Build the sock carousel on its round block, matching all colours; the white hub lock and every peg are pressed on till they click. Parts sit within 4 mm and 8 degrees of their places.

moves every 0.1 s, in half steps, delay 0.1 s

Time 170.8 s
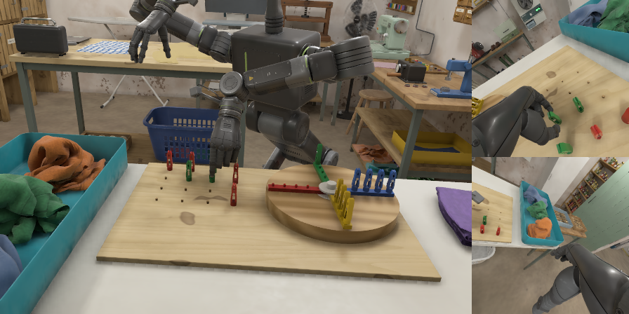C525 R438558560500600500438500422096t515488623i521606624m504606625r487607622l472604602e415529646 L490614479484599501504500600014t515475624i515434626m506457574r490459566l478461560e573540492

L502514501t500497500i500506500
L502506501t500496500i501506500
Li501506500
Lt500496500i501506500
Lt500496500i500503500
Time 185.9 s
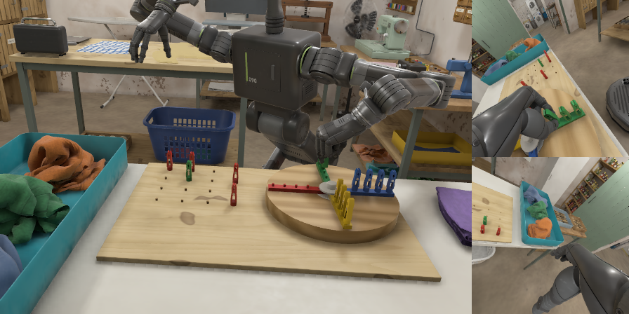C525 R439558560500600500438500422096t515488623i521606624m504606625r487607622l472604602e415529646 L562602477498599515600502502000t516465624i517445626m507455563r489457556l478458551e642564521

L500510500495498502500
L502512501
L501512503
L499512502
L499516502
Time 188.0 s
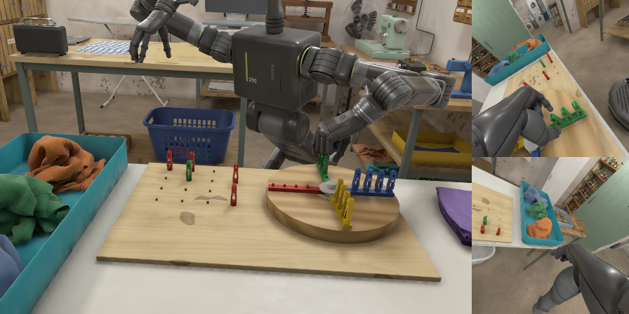C525 R439557560500600500438500422096t515488623i521606624m504606625r487607622l472604602e415529646 L562596477496599513600503504021t515479624i516428626m507457570r490459562l479461556e643563521

L443414503500480500500r500500502l500500502
L410446505501462498500r500500502
L386484504501446498500r500501503l500500502
Re501500498 L379514505501436498500r500500502e461456463
L381522506500432500500r500500501l501500502e450446458
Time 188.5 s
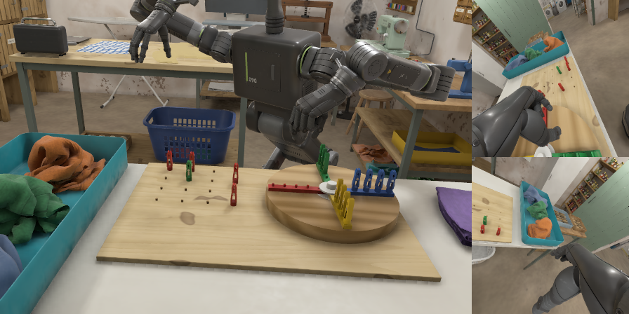C525 R438558560500600500438500422096t515488623i521606624m504606625r487607622l472604602e415529646 L541587478494599512593501537022t515479624i515427626m507456574r490460566l478461558e635555513

L383524507499432502500e433434453
L382526509501432503500m500500501e412434445
L381526506501432503500e390430442
L381528506501432503500
L381530506499432502500
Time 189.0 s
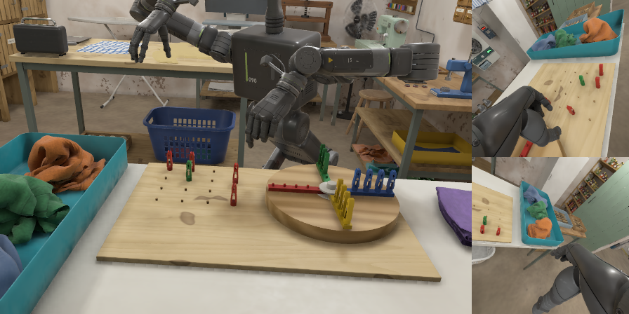C525 R438557560500600500438500422096t515488623i521606624m504606625r487607622l472604602e415529646 L515592479488599509563500578022t515479624i515427626m507456574r490459566l479461560e619542503

L381528506500432500500
L384526505500434500500
L386524506499438502500e324478492
L396524506499452502500e348492503
L412520505499470502500e377502511
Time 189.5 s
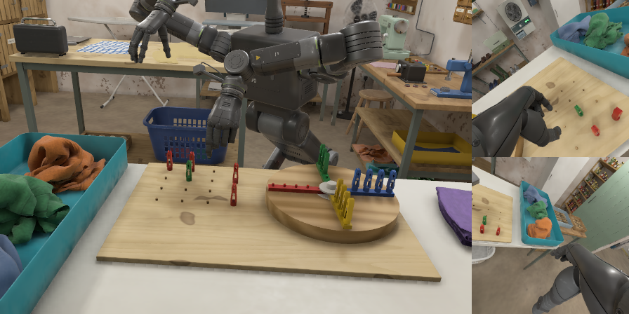C525 R438558560500600500438500422096t515488623i521606624m504606625r487607622l472604602e415529646 L486599479485599502514500599022t515479624i515427626m507456574r490459566l479461560e578532495

L438520503499484502500
L461516501
L482512501
hold
L500498500500500500500
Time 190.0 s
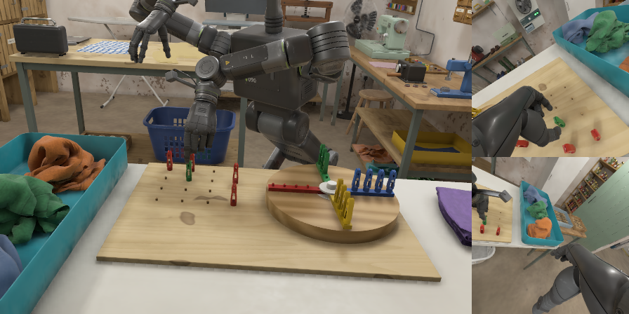C525 R438558560500600500438500422096t515488623i521606624m504606625r487607622l472604602e415529646 L474604480484599500504500600022t515479624i515427626m507456574r490459566l479461560e558533497

L502498501
hold
L504510501t500495500i500506500
L504530500500502500500
L504546500500504500500i500506500
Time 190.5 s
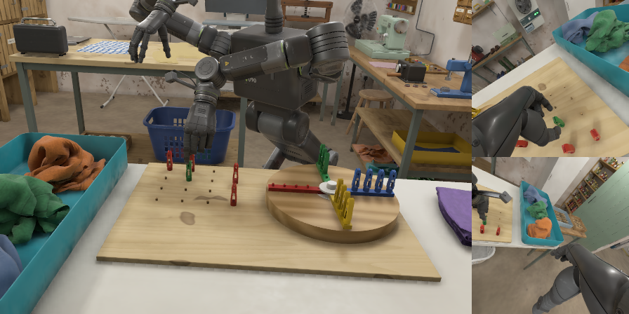C525 R438558560500600500438500422096t515488623i521606624m504606625r487607622l472604602e415529646 L474605480485599500504500600019t515477624i515430626m507456574r490459566l479461560e558534497

L503552499t500496500i500506500
L503546499t500496500i500506500e491520496
L502534501t499496500i500506500
L502518501t499496500i500506500
L502508501t500496500i501506500
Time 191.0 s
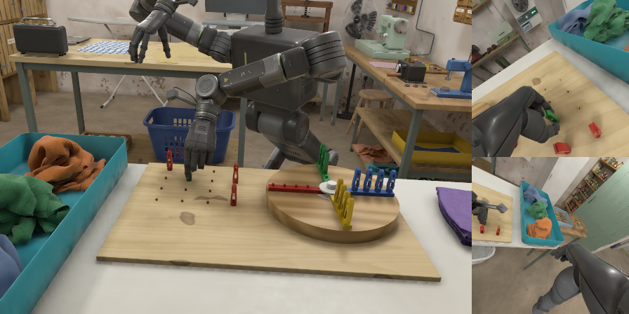C525 R438558560500600500438500422096t515488623i521606624m504606625r487607622l472604602e415529646 L474616480485599501505500600007t515470624i515440626m507456574r490459566l479461560e556539495

Lt500496500i501506500
L502500501t500495500
Lt500495500i500501499
Lt500495500
L503492503t500497499i501508498
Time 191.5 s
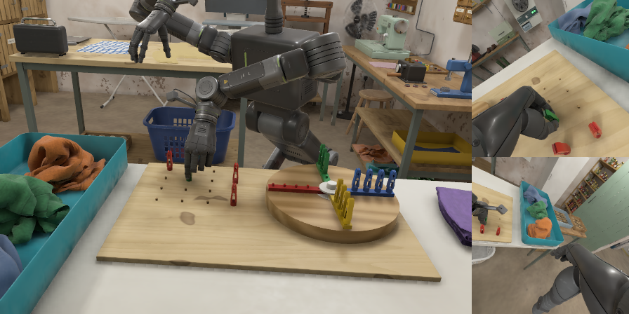C525 R438558560500600500438500422096t515488623i521606624m504606625r487607622l472604602e415529646 L474617480485599501505500600001t515466625i516442626m507456574r490459566l479461560e556540495

L504478501t501493497i502513496m500500497r500500498l500500498
L509456499499502502500t501489496i503518494r500500497
L517440500500506500500t502487495m500500497l501500497
L540434497500514500500i502514495m500500497r500500497l501499497
L569438494500528500500m500500497r500500497e601470496
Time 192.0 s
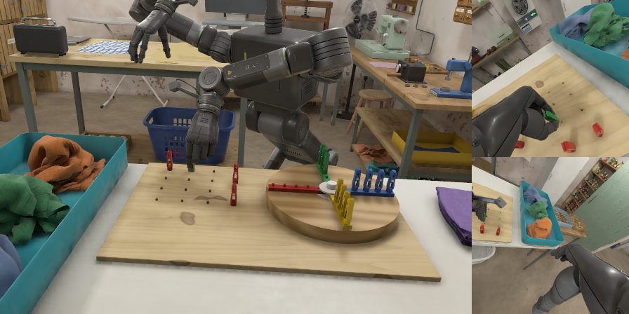C525 R438558560500600500438500422096t515488623i521606624m504606625r487607622l472604602e415529646 L476608480484599501508500600000t515466624i516446626m507456571r490459563l479461557e559537495

L595452489500544500500i502513495m500500497l500500498e638484495
L610470488500554500500m500500497r500500497l500500498e657506501
L617486487500562500500e666528511
L617490489500564500500m500500497r500499497l500499498e669538525
L617492489500564500500e655550537
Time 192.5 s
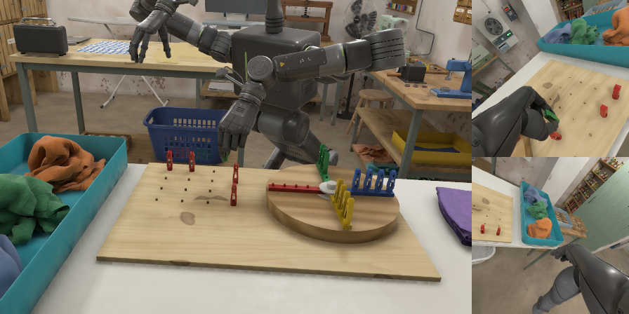C525 R438558560500600500438500422096t515488623i521606624m504606625r487607622l472604602e415529646 L500600477486599507547501588000t515466624i516446626m507456567r490460559l479460554e592535495

L614490490498564499500m500500497r500499498l500499498e643556547
L614494490498564499500
L612492489498564499500
L613492487498562499500m500499498r500499499l500499499
L615492488498564499500
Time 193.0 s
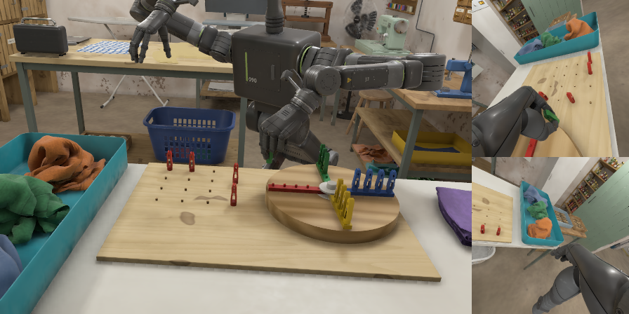C525 R438558560500600500438500422096t515488623i521606624m504606625r487607622l472604602e415529646 L528599474491599512585501553000t515466624i516446626m507456564r490459557l478459552e625549505

L614492490500562500500
L611490491500558500500
L604494493501548498500
L591502494501532498500
L569514495501518498500
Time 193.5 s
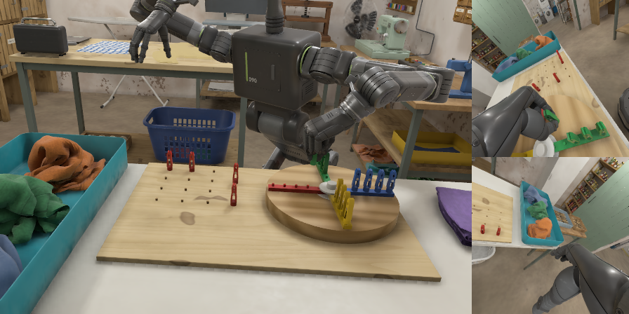C525 R439558560500600500438500422096t515488623i521606624m504606625r487607622l472604602e415529646 L555597471496599514599503510001t515466624i516446626m507455562r490458556l478458551e637558515

L539524499
L517524500499504497500
L504514501
hold
L499498502501500498500
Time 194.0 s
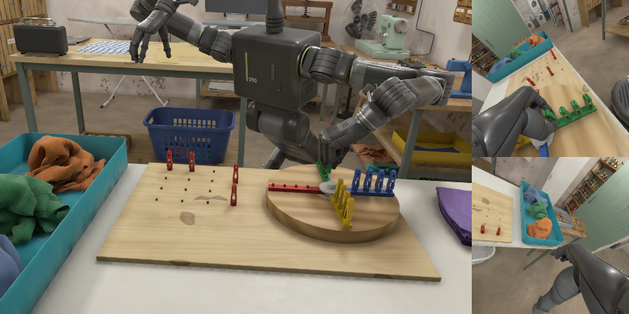C525 R438558560500600500438500422096t515488623i521606624m504606625r487607622l472604602e415529646 L562602470497599514600502504001t515466624i516446626m507455562r490458556l478458551e640561518

hold
hold
L499502502502500501500
L499508502503502503500
L497512501
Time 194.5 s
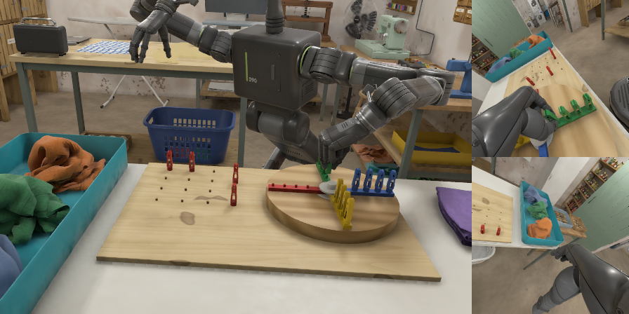C525 R439558560500600500438500422096t515488623i521606624m504606625r487607622l472604602e415529646 L563603470497599515600502504001t515466624i516446626m507455562r490458556l478458551e640561518

L497510501
L499512502
L501516503
L501520503
L501524503
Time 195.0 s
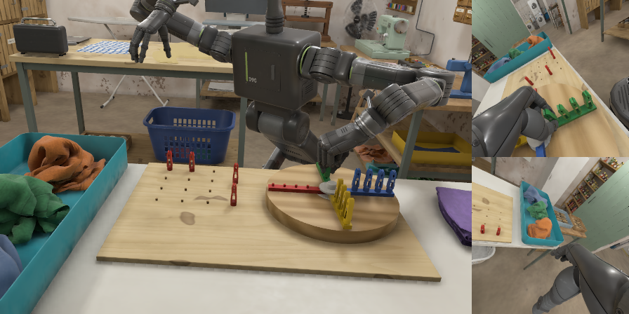C525 R439557560500600500438500422096t515488623i521606624m504606625r487607622l472604602e415529646 L562606470496599515600504503000t515466624i516446626m507455562r490458556l478458551e640561518

L501522503
hold
L501514503
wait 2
L502506501t501492498i501507498
L502498501t500499500i500501500
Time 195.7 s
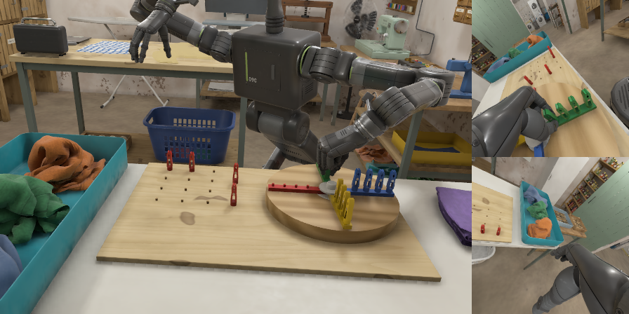C525 R439558560500600500438500422096t515488623i521606624m504606625r487607622l472604602e415529646 L562607470496599515600504503001t515466624i516446626m507455562r490458556l478458551e640561518

L501498503t500501500i500499500
L499498502t500502500i500499500
L499496502t500502500i500498500
L499492502t500503500i499498500
L501480503t500508500i499488499m500500502r500501502l500501501
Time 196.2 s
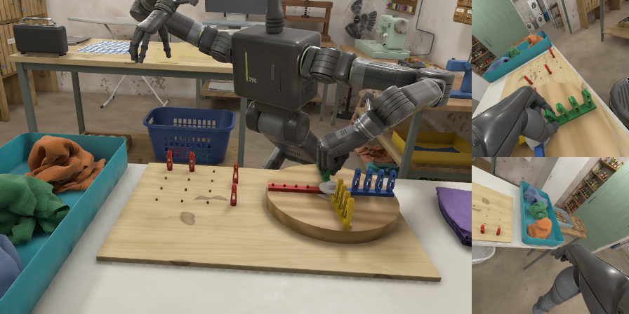C525 R438557560500600500438500422096t515488623i521606624m504606625r487607622l472604602e415529646 L562606470496599516600503503004t515469624i516444626m507455562r490458556l478458551e640561518

L501464503t500513500i499484499m500502507r500501504l501502505
L499446502t500509500m500501505l500501503
L496430500500498500500t500504500i500493500m499501507r500501506l501502506
L480416496500490500500m499500506
L463414489501478498500r500501505
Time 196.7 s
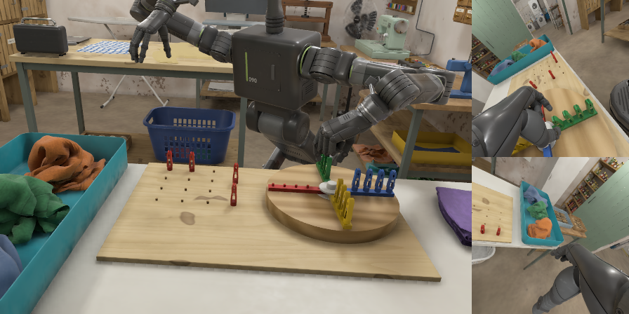C525 R439557560500600500438500422096t515488623i521606624m504606625r487607622l472604602e415529646 L562595470496599515600504505022t515479624i515428625m506456570r490459562l478461556e639560517

L442442483501460498500r500500502l500500502
L427476479501446498500m500500502r500500502
L423506477500438500500
L425516478498438499500e478480480
Re501498503 L427522479498436499500e472474478
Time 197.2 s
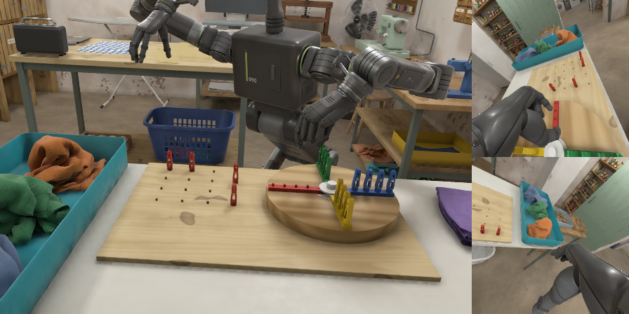C525 R438558560500600500438500422096t515488623i521606624m504606625r487607622l472604602e415529646 L545588464491599513588502547022t515479624i515428625m506457574r490460566l478461559e634555512

L427524479500436500500
L427526479500436500500
L425524478500436500500
L427526479500436500500
L427526479500436500500
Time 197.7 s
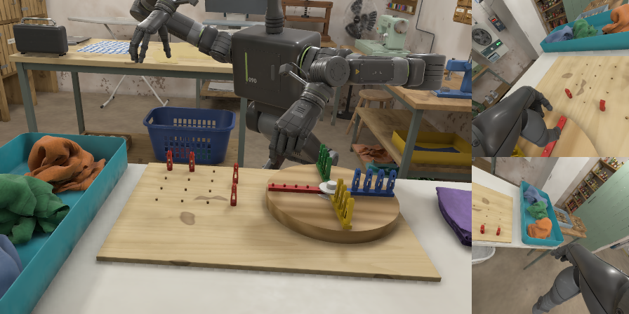C525 R438558560500600500438500422096t515488623i521606624m504606625r487607622l472604602e415529646 L527594459486599508552500586022t515479624i515428625m506457574r490460566l478461559e621547503

L427526479500436500500e399456457
L425526478498438499500
L427524479498448499500
L432524481500462500500
L448522485500476500500
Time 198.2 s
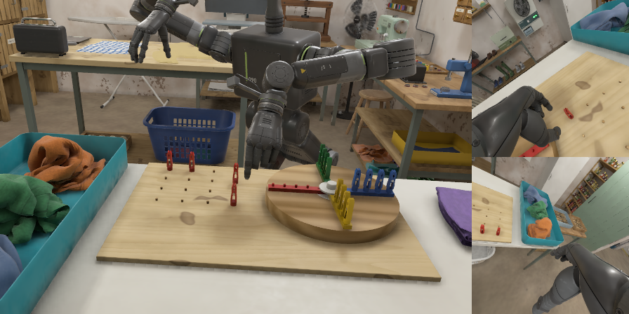C525 R438558560500600500438500422096t515488623i521606624m504606625r487607622l472604602e415529646 L510600453485599502511500599022t515479624i515428625m506457574r490460566l478461559e600540495

L468520489500488500500
L484512496
hold
hold
hold
hold
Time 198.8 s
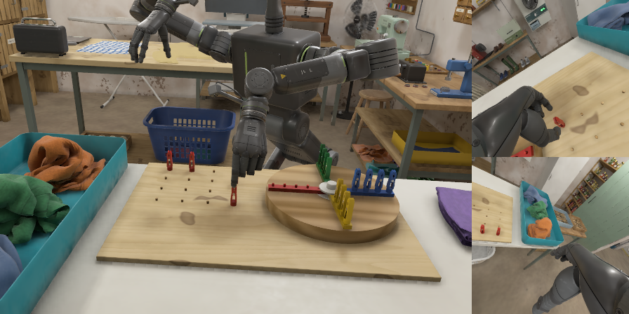C525 R438558560500600500438500422096t515488623i521606624m504606625r487607622l472604602e415529646 L504604451485599501503500600022t515479624i515428625m506457574r490460566l478461559e589540493

L502498501
hold
L504498500
hold
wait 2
L501518503t500498500i499502500
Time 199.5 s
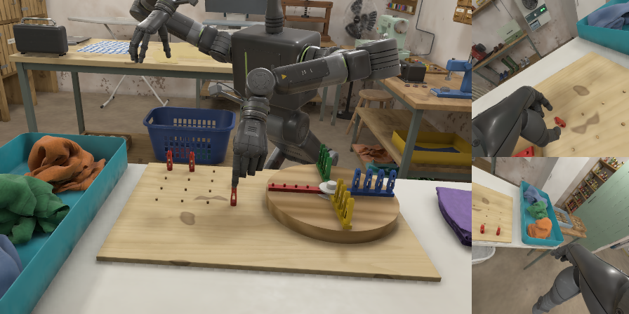C525 R438558560500600500438500422096t515488623i521606624m504606625r487607622l472604602e415529646 L504604451485599501503500600022t515479624i515428625m506457574r490460566l478461559e589540493

L501538503499502502500t500496500i499504500
L501554503t500496500i500504500e491518494
L502550501t500496500i500505500
L501538503t500497500i500505500
L501526503t500497500i500505500
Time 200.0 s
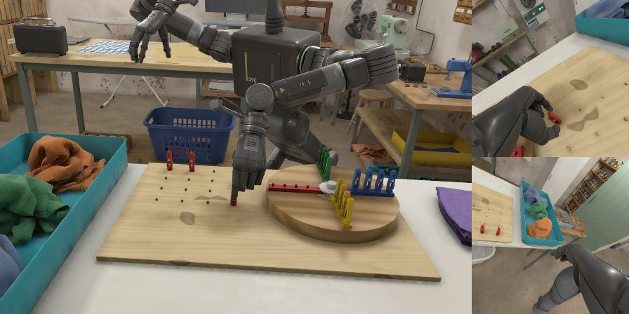C525 R438558560500600500438500422096t515488623i521606624m504606625r487607622l472604602e415529646 L504615451484599501504500600014t515474624i515433625m506457574r490460566l478461559e588544492

L499512502t500497500i500505500
L500506500t500496500i500505500
Li500505500
Lt500496500i501505500
Lt500496500i501505500
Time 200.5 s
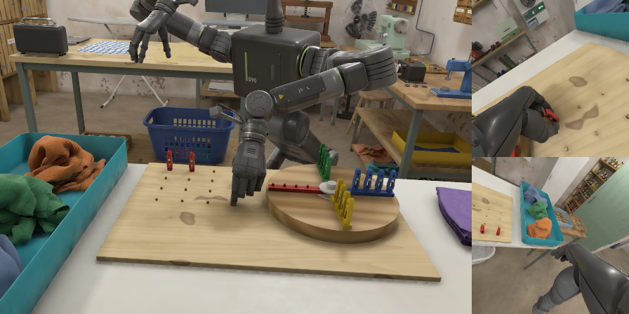C525 R438558560500600500438500422096t515488623i521606624m504606625r487607622l472604602e415529646 L504617451484599500504500600006t515469624i516440626m506457574r490460566l478461559e588545491

Li501505500
Lt500496500i500505500
L501494503t500496500i500501500
L501482503t499500500i500502499
L505468504t500496499i501507498m500500499r500500499
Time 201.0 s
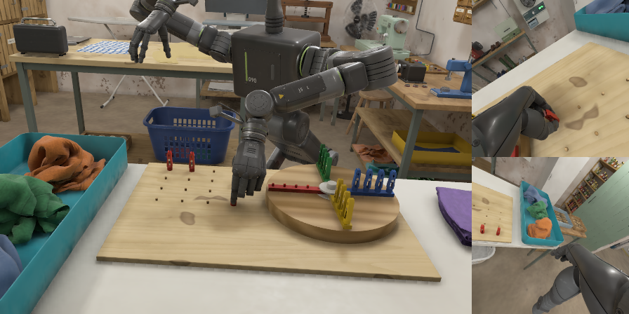C525 R438558560500600500438500422096t515488623i521606624m504606625r487607622l472604602e415529646 L504616451484599500504500600001t515466625i516443626m506457575r490460566l478461559e588545491

L525456508498498499500t501492497i502513496m500500497r500500497l501499498
L546454514499496497500t502487496i503514495
L570452520499494497500i502513495m500500497r500500497l501500497
L583452525499494497500t502486495i502513495m500500497r500500497l500500498e581490524
L583458523498494499500m500500497r500500497l500500498e578492527
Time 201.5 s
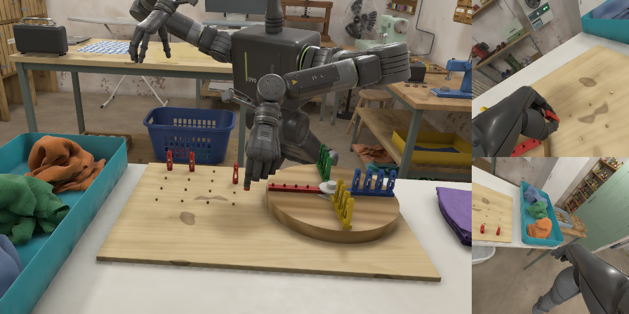C525 R438558560500600500438500422096t515488623i521606624m504606625r487607622l472604602e415529646 L516605454485599499501502600000t515466624i516446625m506457571r490460562l479460556e601542495

L573466521498494499500t502487496m500500497r500500497l500500498
L552484517
L530500510501498498500m500500497r500500497l500499498
L513506505
Lm500500497r500499498l500499498
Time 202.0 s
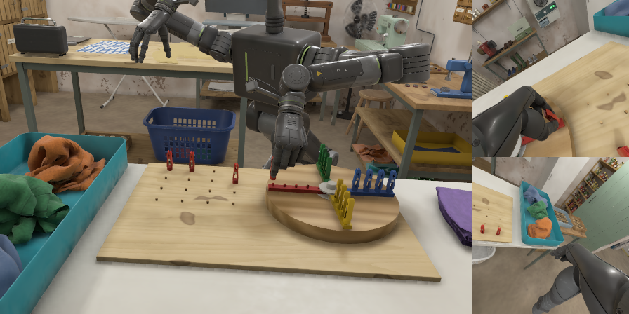C525 R438558560500600500438500422096t515488623i521606624m504606625r487607622l472604602e415529646 L528602457485599498498502600000t515466624i516446626m506456566r490460558l479459553e611543499

L501498503
Lm500499497r499499499l500499498
hold
L502500501
L503506499501500503500t502486496r500499499
L503510499500500504500
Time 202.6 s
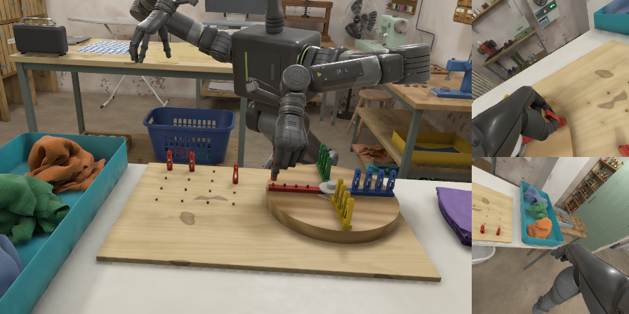C525 R438558560500600500438500422096t515488623i521606624m504606625r487607622l472604602e415529646 L528602457486599498498502600000t515466624i516446626m506455563r490459557l478458551e612543499

L502510501
L501512503
L501514503
L501518503
L502522501
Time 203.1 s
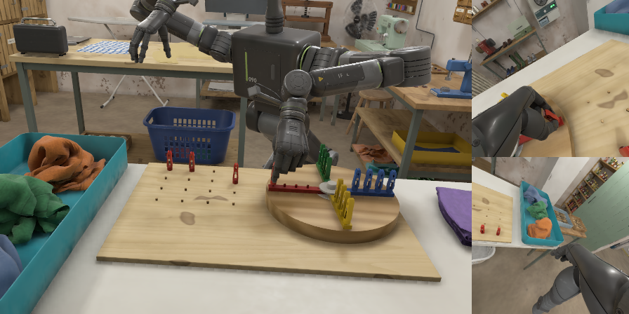C525 R438557560500600500438500422096t515488623i521606624m504606625r487607622l472604602e415529646 L528605457483599498498502600000t515466624i516446626m506455563r490458556l478458551e612544499

L502524501
hold
L502514501
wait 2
L503506499501498498500
L503498497501496498500
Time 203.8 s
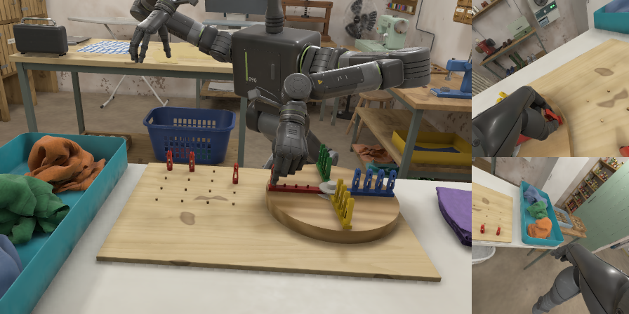C525 R438558560500600500438500422096t515488623i521606624m504606625r487607622l472604602e415529646 L528607457483599497498502600000t515466624i517446625m506455563r490458556l478458551e612545498

hold
L501498498
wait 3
Lt501493498i501506498
L501498503t500501500i500501500
Li500499500
Lt500502500i500499500
